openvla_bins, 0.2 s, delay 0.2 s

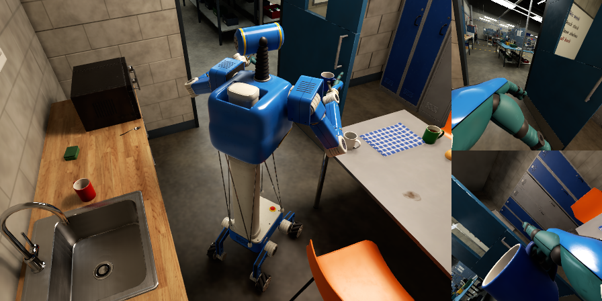R 652 -441 1870, -26 -61 75, 96 -22 16, 0, tips 65 95 80, 23 46 56, 5 45 53. L 230 -573 2013, 83 30 47, 20 63 -75, 96, tips 15 12 123, 21 -106 124, 4 -106 125. Base. Camera 2034, -7 -75 -65

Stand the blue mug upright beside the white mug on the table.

128 128 128 128 128 128 0 128 128 128 128 128 128 128 128 128 128 128 128 128 128 128 255 128 128 128 128 128 128 128 128 128 132 123 110
